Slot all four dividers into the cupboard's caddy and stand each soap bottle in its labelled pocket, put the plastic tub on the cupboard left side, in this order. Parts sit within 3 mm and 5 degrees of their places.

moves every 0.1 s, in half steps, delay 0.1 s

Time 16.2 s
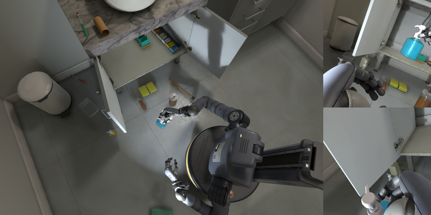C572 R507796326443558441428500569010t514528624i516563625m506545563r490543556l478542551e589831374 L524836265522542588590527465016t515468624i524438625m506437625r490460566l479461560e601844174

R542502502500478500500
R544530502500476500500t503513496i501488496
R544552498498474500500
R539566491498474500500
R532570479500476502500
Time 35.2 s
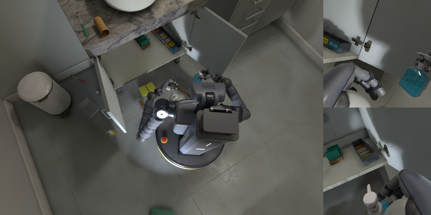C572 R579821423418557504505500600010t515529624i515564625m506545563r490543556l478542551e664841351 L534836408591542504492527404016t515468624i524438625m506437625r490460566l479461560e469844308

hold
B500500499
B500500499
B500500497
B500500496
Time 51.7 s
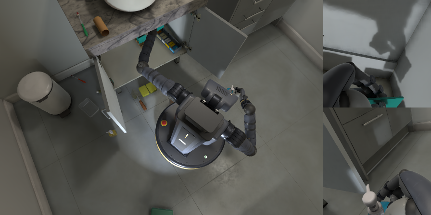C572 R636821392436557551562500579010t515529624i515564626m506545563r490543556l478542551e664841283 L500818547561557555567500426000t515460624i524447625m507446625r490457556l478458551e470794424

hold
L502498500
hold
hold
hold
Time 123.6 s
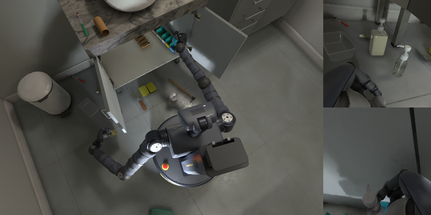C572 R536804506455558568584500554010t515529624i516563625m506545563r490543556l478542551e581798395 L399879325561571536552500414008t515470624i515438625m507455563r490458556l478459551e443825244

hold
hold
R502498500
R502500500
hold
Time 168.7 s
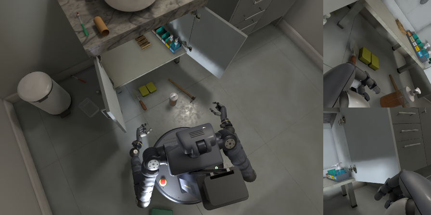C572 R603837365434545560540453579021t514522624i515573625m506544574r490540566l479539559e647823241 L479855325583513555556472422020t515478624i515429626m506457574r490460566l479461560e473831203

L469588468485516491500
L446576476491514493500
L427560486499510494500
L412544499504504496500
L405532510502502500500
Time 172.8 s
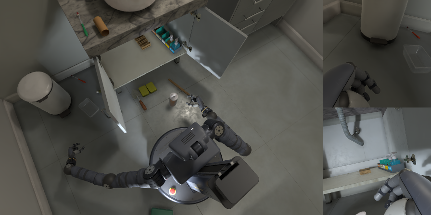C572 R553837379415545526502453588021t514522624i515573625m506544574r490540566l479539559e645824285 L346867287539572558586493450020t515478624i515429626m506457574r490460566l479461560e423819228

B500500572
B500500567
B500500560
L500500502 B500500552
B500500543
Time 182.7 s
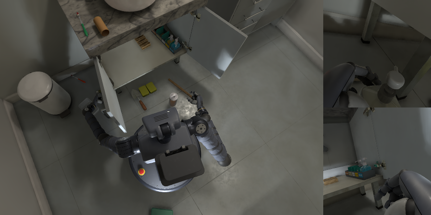C572 R559836387431545557536453581021t514522624i515573625m506544574r490540566l479539559e609823265 L382883401575557533540500409061t515492624i524417625m506416625r490460563l479461557e400839301

Lr500500497l500500498
Lr500500497l500500498
Lr500500497l500500498
L500498500e494496497
L500484500r500499497l500499498
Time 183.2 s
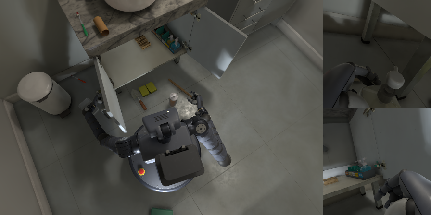C572 R559836387431545557536453581021t514522624i515573625m506544574r490540566l479539559e609823265 L382883401575557533540500409061t515492624i524417625m506416625r490460559l479460554e400839301

L500464500
L498436498500504500500
L495416492500512500500t504479498m500512498r499499499l500499499
L490406481500522500500
L490404471500530500500
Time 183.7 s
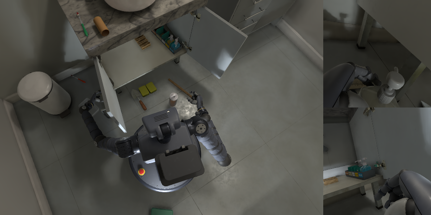C572 R559836387431545557536453581021t514522624i515573625m506544574r490540566l479539559e609823265 L381866398578558526532499405060t513492624i523418625m505416625r490458557l478459551e394834297

L491406461502534500500t504479498r500498499l500499499
L492410454502534500500
L500412454500534500500
L511412459500536500500
L511414469500534498500
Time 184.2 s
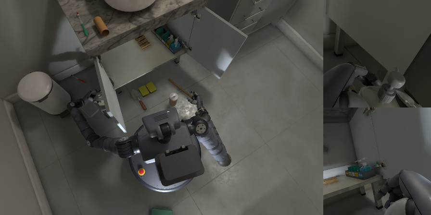C572 R559836387431545557536453581021t514522624i515573625m506544574r490540566l479539559e609823265 L381842386581558501501500400060t514492624i523418625m505416625r490457556l478458551e386824297

L506418475500530498500
L497432484500524500500
L489450491500518500500
L492474497500510498500
hold
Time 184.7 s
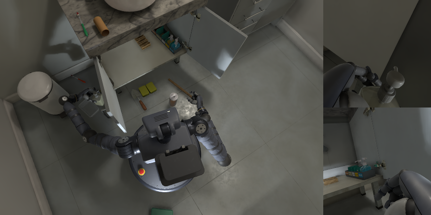C572 R559836387431545557536453581021t514522624i515573625m506544574r490540566l479539559e609823265 L380827381580557485481500402060t515492624i523418625m505416625r490457556l478458551e382816304

hold
hold
hold
B500500505
B500500514
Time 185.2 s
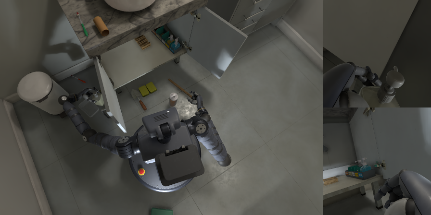C572 R559837387431545557536453581021t514522624i515573625m506544574r490540566l479539559e609823265 L380827381581557484481500402060t515492624i523418625m505416625r490457556l478458551e382816304

B500500524
L498496498 B500500534
R498500500 B500500543
B500500551
B500500558
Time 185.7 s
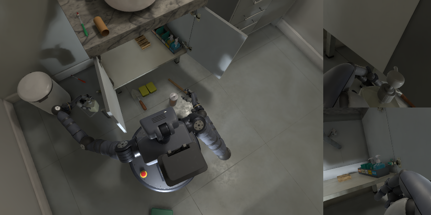C572 R543837393424545547524453585021t514522624i515573625m506544574r490540566l479539559e610823279 L367827362582557496495500400060t515492624i523418625m505416625r490457556l478458551e380816286

L500498498t501479498 B500500565
B500500570
L498496498 B500500574
R498500500 B500500577
B500500580
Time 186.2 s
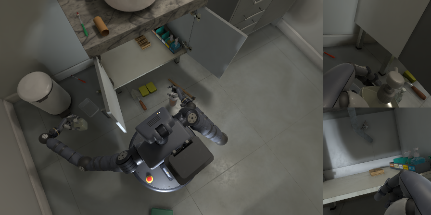C572 R515837398415545527503453588021t514522624i515573625m506544574r490540566l479539559e608823300 L352827325581557516519500402060t513492624i523418625m505416625r490457556l478458551e382816258

Lt504479498 B500500580
B500500579
B500500577
B500500575
B500500570
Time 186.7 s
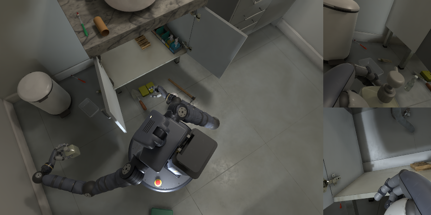C572 R476837393411545498474453584021t514522624i515573625m506544574r490540566l479539559e594824333 L345827271571557541550500413060t514492624i523418625m505416625r490457556l478458551e397816214

B500500564
B500500558
R502500502 L500498502 B500500551
B500500542
B500500533
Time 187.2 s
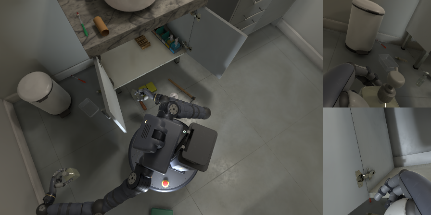C572 R455837384413545481458453578021t514522624i515573625m506544574r490540566l479539559e583823347 L350827239562557554566500425060t514492624i523418625m505416625r490457556l478458551e411816195

B500500523
L500496502 B500500514
R502500502 B498500504
B491500494
B479500485
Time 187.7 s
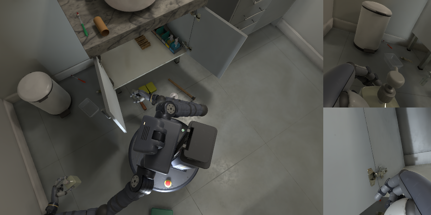C572 R449837381414545475454453575021t514522624i515573625m506544574r490540566l479539559e578823353 L353827230558557558570500429060t514492624i523418625m505416625r490457556l478458551e418816188

L500496500 B466501476
R502498500 L500496502 B454501469
B446502464
L500496500 B440502461
B438502459
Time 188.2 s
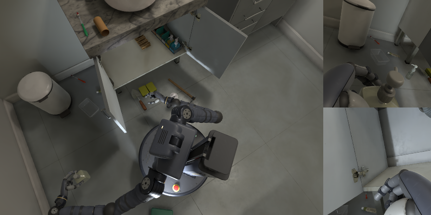C572 R487837378412545486463453580021t514522624i515573625m506544574r490540566l479539559e612823335 L373827241565557550561500421060t514492624i523418625m505416625r490457556l478458551e432816191

B439502460
B443502461
B450502466
B459502473
B470501482
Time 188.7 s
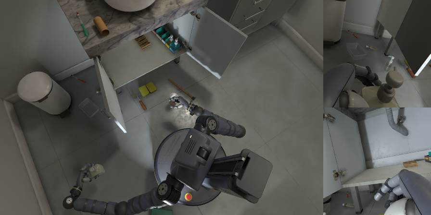C572 R526836370411545498474453584021t514522624i515573625m506544574r490540566l479539559e641823313 L395827249571557541550500413060t514492624i523418625m505416625r490457556l478458551e445816192

L500498498 B483501491
hold
hold
hold
hold
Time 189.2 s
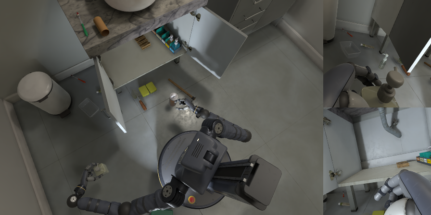C572 R534837368411545500476453585021t514522624i515573625m506544574r490540566l479539559e650823306 L400827249572557539548500412060t514492624i523418625m505416625r490457556l478458551e450816191

hold
L513492513 B500500500
L531486530
L548480546
L561476559500502500500
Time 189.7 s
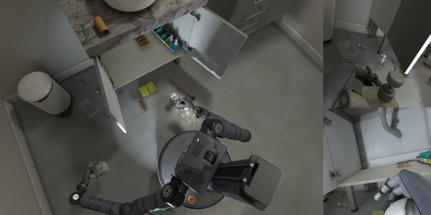C572 R534837368411545500476453585021t514522624i515573625m506544574r490540566l479539559e650823306 L404826254572557539548500412060t514492624i523418625m505416626r490457556l478458551e452818190

L570472566
L574472566
L576472564
L576472564
L576472564
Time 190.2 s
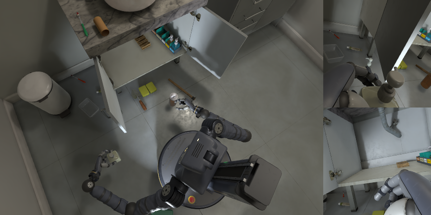C572 R534837368411545500476453585021t514522624i515573625m506544574r490540566l479539559e650823306 L426818273572557538547500412060t514492624i523418625m505416625r490457556l478458551e458827189

L577472562
L579472560
L581472557
L581474555
L581474555
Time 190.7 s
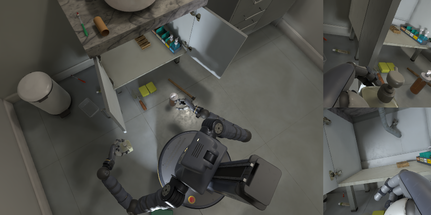C572 R534837368411545500476453585021t514522624i515573625m506544574r490540566l479539559e650823306 L446812288572557538547500412060t514492624i523418625m505416625r490457556l478458551e460830193

L581476557
L581476557500498500500
L581476557
L581478557
L581478557
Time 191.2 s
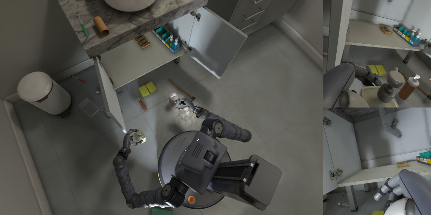C572 R534837368411545500476453585021t514522624i515573625m506544574r490540566l479539559e650823306 L469806304572557539548500412060t514492624i523418625m505416625r490457556l478458551e459832202

L581478559
L579480560
L575482556
L558484543
L541488529e510504547
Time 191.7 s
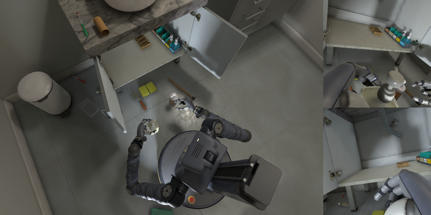C572 R534837368411545500476453585021t514522624i515573625m506544574r490540566l479539559e650823306 L491801320572557539548500412060t514492624i523418625m505416626r490457556l478458551e458832224

L521494514e508504525
L506498505500502500500
hold
hold
hold
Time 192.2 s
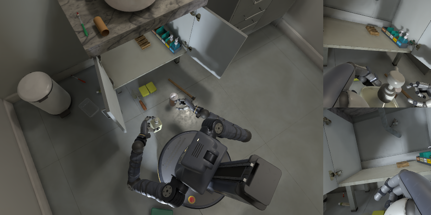C572 R534837368411545500476453585021t514522624i515573625m506544574r490540566l479539559e650823306 L494801323572557538547500412060t514492624i523418625m505416626r490457556l478458551e459833228

B500500494
B500500484
B500500471
B500500461
R502500500 L502496500 B500500451
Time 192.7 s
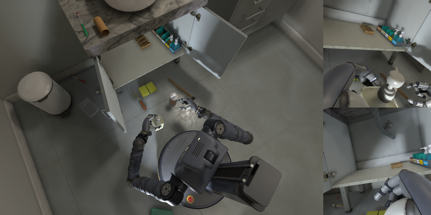C572 R543837370411545507483453587021t514522624i515573625m506544574r490540566l479539559e654823299 L499801328575557533540500408060t514492624i523418625m505416625r490457556l478458551e457833236

B500500443
B500500435
R502498500 L500498500 B500500429
B500500425
B500500423
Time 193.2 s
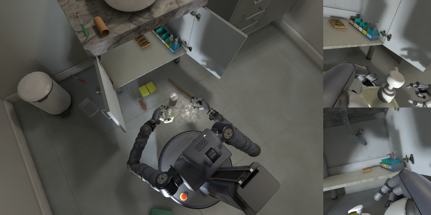C572 R573836371416545529505453588021t514522624i515573625m506544574r490540566l479539559e663822275 L520801342581557513516500401060t514492624i523418625m505416625r490457556l478458551e456833263

L500498500 B500500423
B500500424
B500500426
B500500431
B501500437
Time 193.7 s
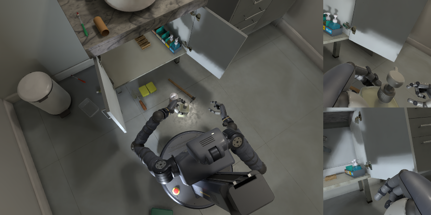C572 R606836364427545551529453583021t514522624i515573625m506544574r490540566l479539559e665822247 L547801350581557490487500401060t514492624i523418625m505416626r490457556l478458551e464833293

B501500445
Li498509499m502512497 B500500454
R498500500 B500500464
L498498500 B500500475
B500500486
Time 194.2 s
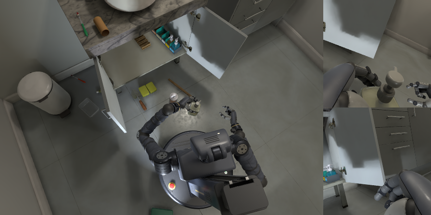C572 R623837356436545563543453577021t514522624i515573625m506544574r490540566l479539559e662822231 L563801352578557477471500404060t514492624i523418625m507416625r490457556l478458551e472833309

R498500502 L496498500 B502500494
B511500493
R500500500 B524500485
B536499475
L500498500 B547499467
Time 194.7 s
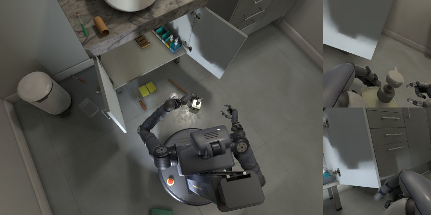C572 R625837361439545565545453576021t514522624i515573625m506544574r490540566l479539559e660823233 L565801359578557474468500405060t514492624i522418625m507416625r490457556l478458551e472833316

R502500500 L502498500 B555498463
B560498460
B562498459
B562498460
B559498460
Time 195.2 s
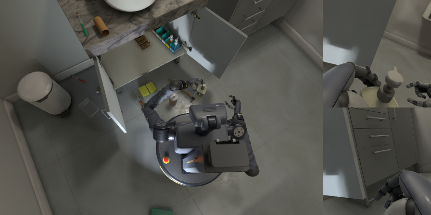C572 R637837382449545573556453568021t514522624i515573625m506544574r490540566l479539559e653822249 L576801389573557463455500411060t514492624i522418625m507416625r490457556l478458551e478833359

B552498465
B543499471
B533499479
L498496500 B520499487
R498498500 B508500494
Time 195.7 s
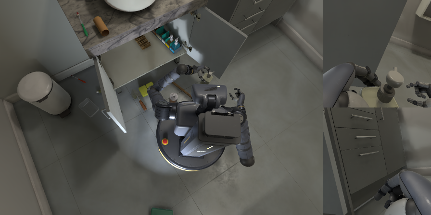C572 R647837397458545578563453561021t514522624i515573625m506544574r490540566l479539559e648822265 L588801410568557454445500417060t514492624i522418625m507416625r490457556l478458551e488833395

R498498500 B501500494
B499500484
Lt504479498i500508500m499512498 B499500470
R502500498 B500500457
B500500447
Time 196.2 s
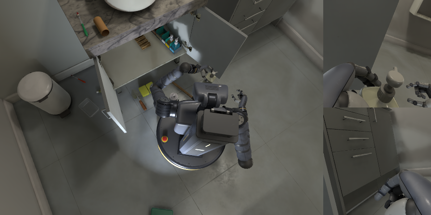C572 R653837392463545581567453557021t514522624i515573625m506544574r490540566l479539559e645823262 L595801409565557450439500421060t515492624i523418625m506416625r490457556l478458551e493833401

L502498500 B500500439
B500500433
B500500428
B500500425
R500500498 B500500423
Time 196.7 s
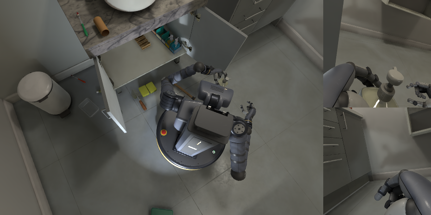C572 R669837366484545588579453538021t514522624i515573625m506544574r490540566l479539559e630822243 L617801398551557436421500438058t515491624i523421626m505415625r490457556l478458551e515833414

B500500424
B500500427
B500500433
Lt501480498i499505499m501513497 B500500440
R500498502 B500500449
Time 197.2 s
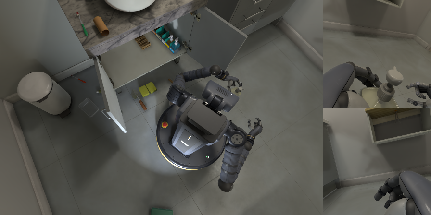C572 R678837335509545589587453515021t514522624i515573625m506544574r490540566l479539559e607822227 L637801379531557424407500462058t515491624i523421626m505415625r490457556l478458551e544833423

L498498500 B500500458
B500500469
B500500481
R500500502 L498498502
hold
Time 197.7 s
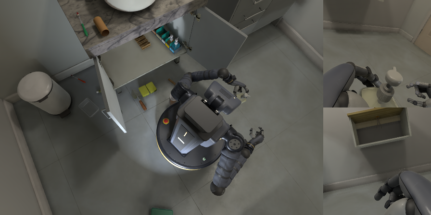C572 R680836321520545587588453505021t514522624i515573625m506544574r490540566l479539559e594822221 L644801370521557421404500474058t514491624i523421625m505415625r490457556l478458551e559833425

hold
hold
L496498502
L483498515
L467500533500498500500
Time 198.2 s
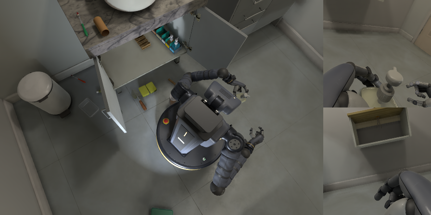C572 R680837321519545587588453505021t514522624i515573625m506544574r490540566l479539559e594823221 L643801370522557421404500474058t514491624i523421625m505415625r490457556l478458551e559833425

L448502555500496500500
L433502568500496500500
L426500572500494500500
L424500575500490500500
L422500577500488500500e392492503
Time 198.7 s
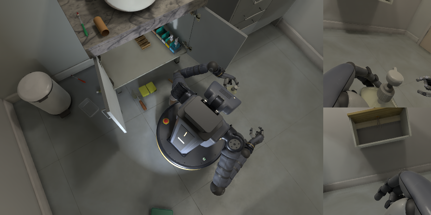C572 R680837321519545587588453505021t514522624i515573625m506544574r490540566l479539559e594823221 L627801387526557422405500469058t514491624i523421625m505415625r490457556l478458551e539833430

L420498577500486500500e391490493
L420496575500484500500e392486485
L420496575500484502500e398488478
L420496575500482502500
L418494575500478500500
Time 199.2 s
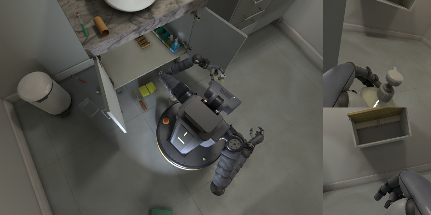C572 R680837321519545587588453505021t514522624i515573625m506544574r490540566l479539559e594823221 L604801410539558428412500453058t514491624i523421625m505415625r490457556l478458551e505829425

L418494575500476500500
L418494575498476500500e454512454
L418492575498474500500e468516457
L418490573500472500500e475514462
L418488573500470502500
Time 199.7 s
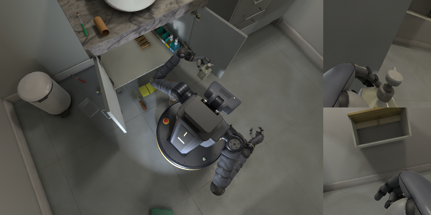C572 R680837321519545587588453505021t514522624i515573625m506544574r490540566l479539559e594823221 L582799430555557440426501433058t514491624i523421625m505415625r490457556l478458551e491832413

L418488573500470502500
L418486571500470500500
L418486571498468500500
L418486571498466500500
L416484571500466500500t504480498i499504500
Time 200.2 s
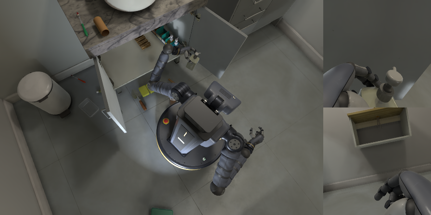C572 R680836321519545587588453505021t514522624i515573625m506544574r490540566l479539559e594823221 L562796448569557456446500416058t514491624i523421625m505415625r490457556l478458551e488832408

L416482569500466500500
L418480571500464500500
L420480571498464500500
L420482571498464500500
L420482571500462502500
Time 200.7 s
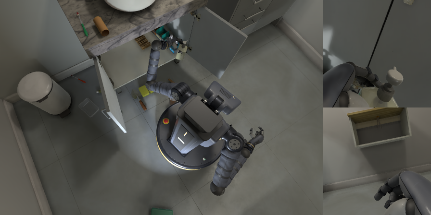C572 R680837321519545587588453505021t514522624i515573625m506544574r490540566l479539559e594823221 L538791470580557483479500402058t515491624i523421625m505415625r490457556l478458551e484829408

L422484573500462500500
L424484575500462500500
L426486576500462500500
L428488578500464500500
L431492582500464500500t501481498m502514497
